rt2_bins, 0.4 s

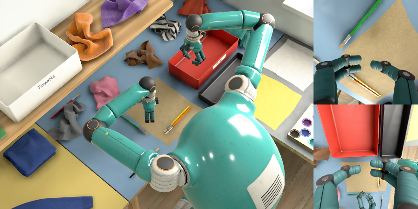R 401 -326 183, -1 1 -100, -100 0 1, 18, tips 0 -18 129, 12 17 130, -12 17 131. L 413 -36 48, 0 0 -100, 67 -75 0, 18, tips 0 18 130, 12 -17 130, -12 -17 131. Base. Camera -325 684 1614, 40 -41 -82, -76 -65 -4

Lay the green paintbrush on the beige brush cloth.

0 128 128 128 128 128 128 218 128 128 128 128 128 128 128 128 128 148 146 126 128 128 79 218 128 128 128 128 128 128 128 128 128 128 128 128
